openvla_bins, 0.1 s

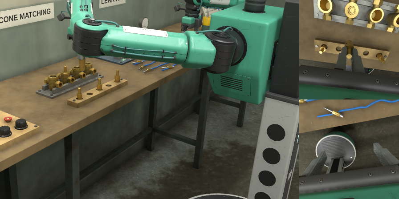R 188 -272 1954, -6 92 39, 54 -31 79, 110. L -266 -172 1637, -5 92 39, 54 -31 78, 12. Base. Camera 659, 6 -92 -40

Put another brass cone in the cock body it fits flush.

128 128 128 128 128 128 255 122 123 142 128 128 128 0 128 128 128
